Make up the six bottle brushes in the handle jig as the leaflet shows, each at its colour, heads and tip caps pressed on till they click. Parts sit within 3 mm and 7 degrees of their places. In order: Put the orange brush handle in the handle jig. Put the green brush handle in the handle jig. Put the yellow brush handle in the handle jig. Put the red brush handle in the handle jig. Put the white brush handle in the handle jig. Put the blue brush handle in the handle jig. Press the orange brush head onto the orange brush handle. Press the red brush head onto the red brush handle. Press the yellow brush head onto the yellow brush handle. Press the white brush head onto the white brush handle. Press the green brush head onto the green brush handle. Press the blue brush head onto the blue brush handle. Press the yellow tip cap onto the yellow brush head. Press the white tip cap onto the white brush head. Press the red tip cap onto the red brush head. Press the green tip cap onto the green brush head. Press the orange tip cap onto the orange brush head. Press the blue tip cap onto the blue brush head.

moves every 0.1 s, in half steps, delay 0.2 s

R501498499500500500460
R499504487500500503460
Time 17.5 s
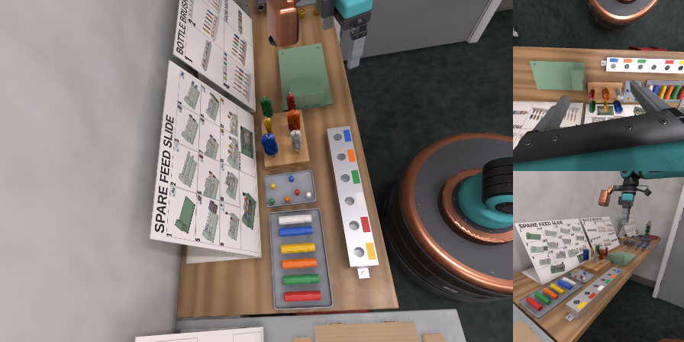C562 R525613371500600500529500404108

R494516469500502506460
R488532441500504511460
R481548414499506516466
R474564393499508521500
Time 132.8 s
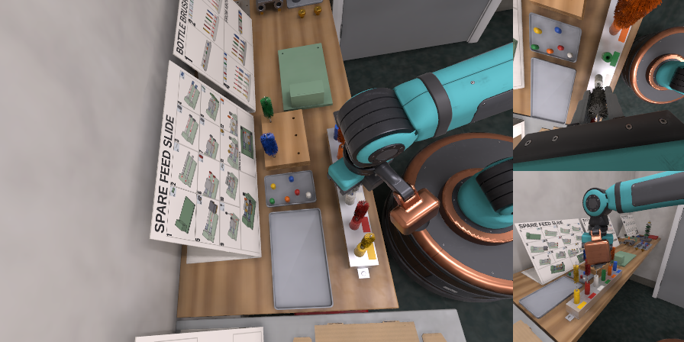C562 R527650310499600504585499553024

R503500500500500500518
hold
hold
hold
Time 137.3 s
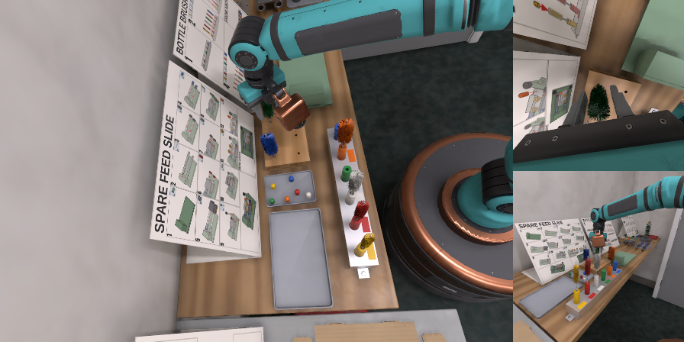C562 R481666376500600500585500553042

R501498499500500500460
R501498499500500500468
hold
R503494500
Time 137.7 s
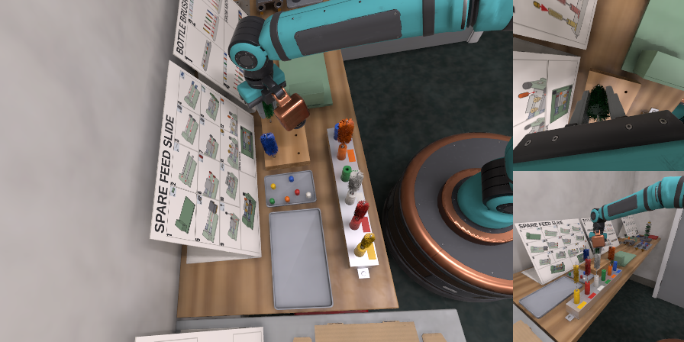C562 R480666375500600500585500553028

R503476500
R503454500
R501434499
R503428497
R508432491
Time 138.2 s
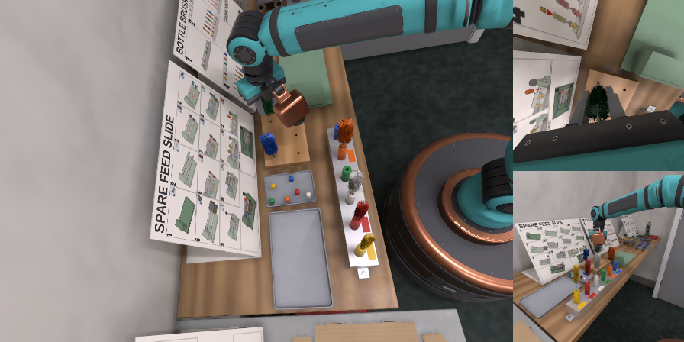C562 R481659376500600500585500553028

R514440483
R527446467
R541452450
R559452426501500501500
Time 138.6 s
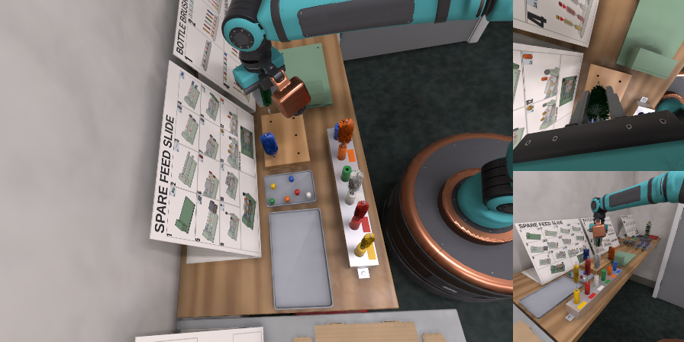C562 R483649372500600500585500553028

R573450406
R587446389
R594448382500500500500
R597450379500500500500
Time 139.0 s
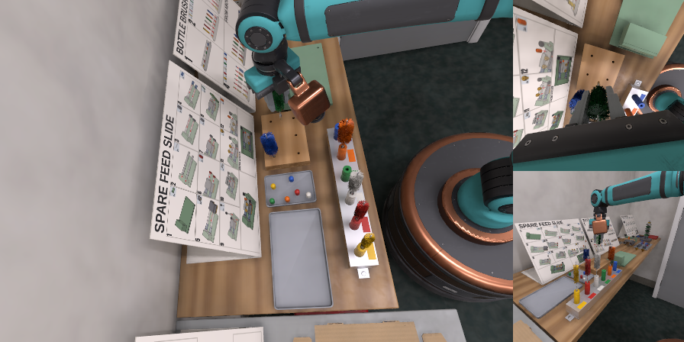C562 R493642359499600501585500553028

R597456382501500499500
R593466392
R584478406500500500500
R573492426
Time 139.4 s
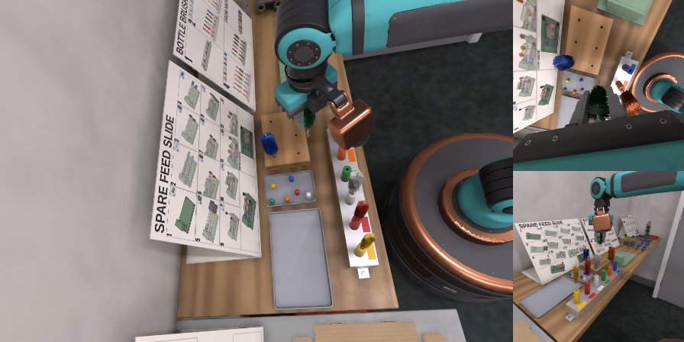C562 R510634340500600503585499553028

R563504442499500501500
R554514457
R545522469
R537528480
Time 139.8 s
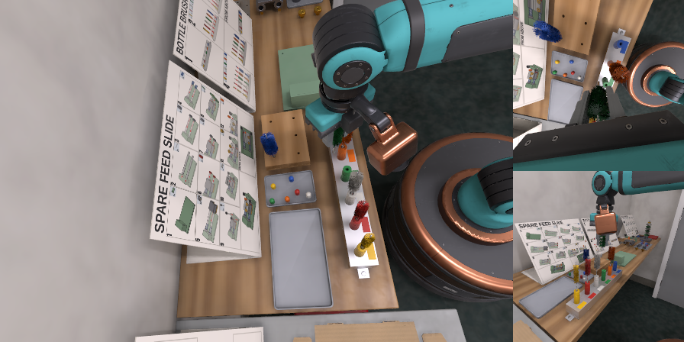C562 R522635328499600503585500553028

R528534486
R518538493
R513536496
R507526499
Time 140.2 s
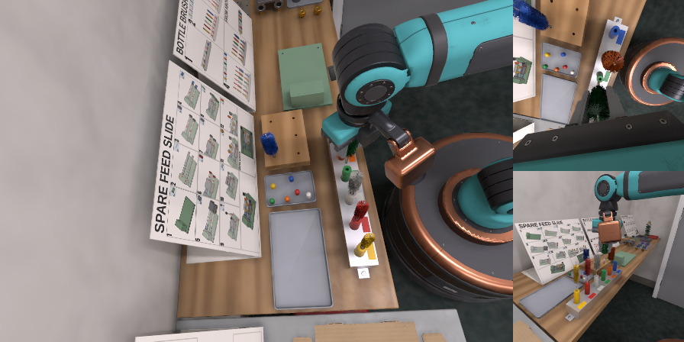C562 R526641326499600502585500553028

hold
hold
hold
R501498501501500501500
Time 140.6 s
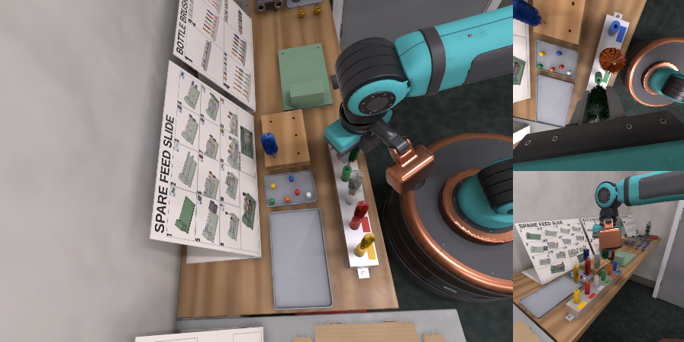C562 R527644325499600502585500553028

hold
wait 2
R501500499
R501504499501500499500
R500508500
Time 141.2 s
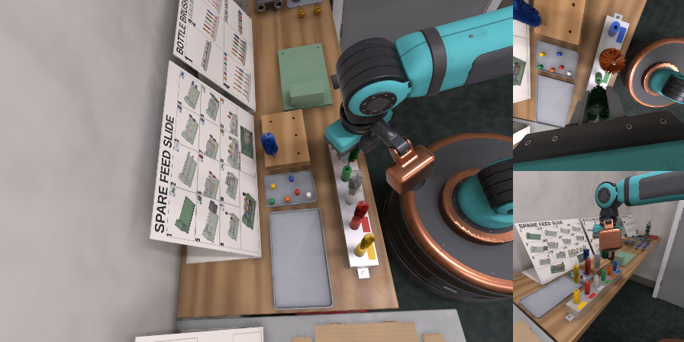C562 R527644326498600503585500553028

R501512501
R501512501
R503512500
R501512499
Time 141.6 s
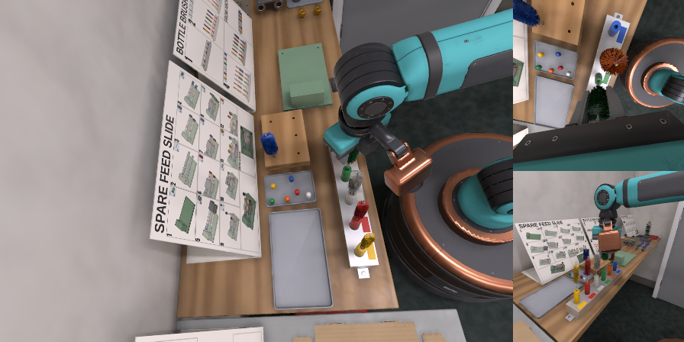C562 R526646326499600504585499553028

R501512499
R503512500
R503514500
R503516500
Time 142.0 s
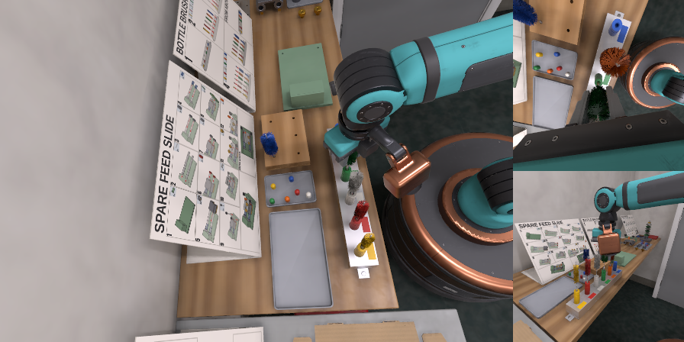C562 R526648325499600504585499553028

R503516500
R501518501
R501522501
R501526501
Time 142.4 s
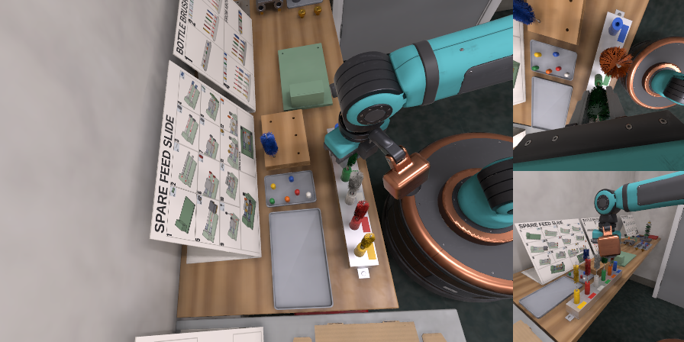C562 R526649325499600504585499553028

R503522500
R503522500
R500498500500500500500
hold
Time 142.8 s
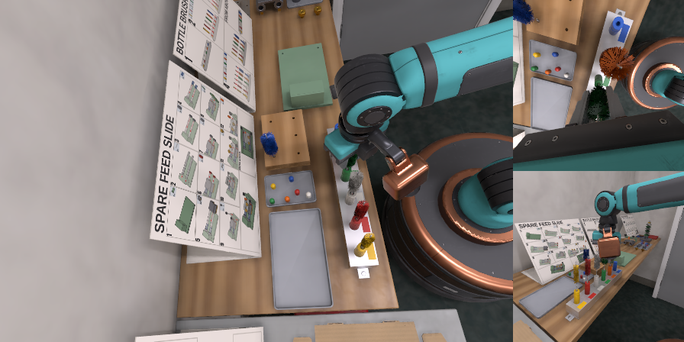C562 R526650325498600504585499553028

R501498501
hold
hold
hold
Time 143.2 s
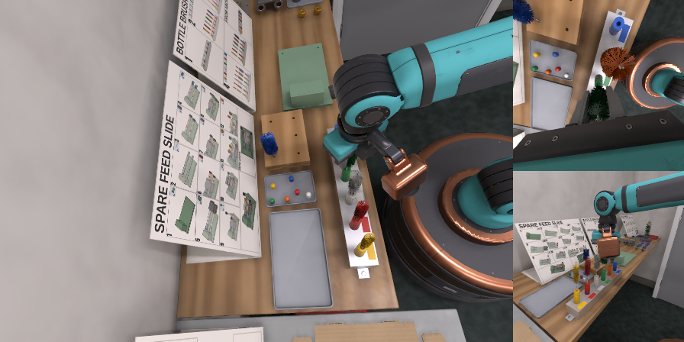C562 R526650326499600503585499553028

R503500500501500499521
hold
hold
hold
